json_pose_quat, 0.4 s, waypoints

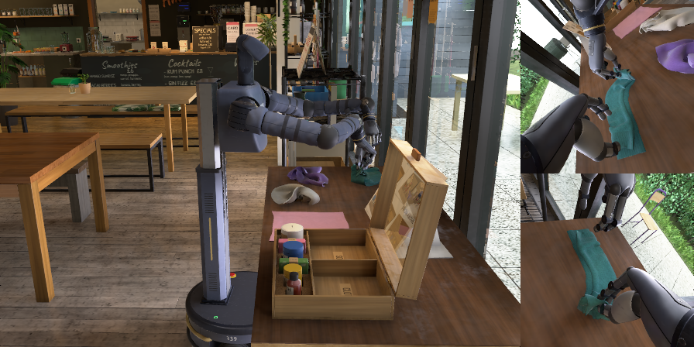R 548 87 75, -18 -10 -98, 83 52 -20, 2, tips 16 34 125, 26 50 126, 7 52 126, -10 43 56, -22 42 51. L 590 269 112, 0 0 -100, -21 98 0, 50, tips 15 -14 125, 24 -79 125, 6 -80 126, -10 -40 66, -21 -39 60. Base. Camera 403 -2170 743, -13 95 -30, 99 13 -2
{"right": {"position": [0.548, 0.087, 0.075], "rotation": [0.052, -0.483, -0.870, 0.088], "gripper": 0.002, "thumb": [0.016, 0.034, 0.125], "index": [0.026, 0.050, 0.126], "middle": [0.007, 0.052, 0.126], "ring": [-0.010, 0.043, 0.056], "little": [-0.022, 0.042, 0.051]}, "left": {"position": [0.590, 0.269, 0.112], "rotation": [0.000, 0.105, -0.995, 0.001], "gripper": 0.050, "thumb": [0.015, -0.014, 0.125], "index": [0.024, -0.079, 0.125], "middle": [0.006, -0.080, 0.126], "ring": [-0.010, -0.040, 0.066], "little": [-0.021, -0.039, 0.060]}, "base": [0.000, 0.000, 0.000]}

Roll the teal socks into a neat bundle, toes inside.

{"right": {"position": [0.553, 0.048, 0.076], "rotation": [0.053, -0.515, -0.851, 0.088], "gripper": 0.000, "thumb": [0.018, 0.060, 0.116], "index": [0.021, 0.039, 0.121], "middle": [0.005, 0.040, 0.120], "little": [-0.021, 0.041, 0.051]}, "left": {"position": [0.608, 0.227, 0.113], "rotation": [0.002, 0.068, -0.998, 0.002], "middle": [0.006, -0.079, 0.126], "little": [-0.021, -0.040, 0.060]}, "base": [0.000, 0.000, 0.064]}
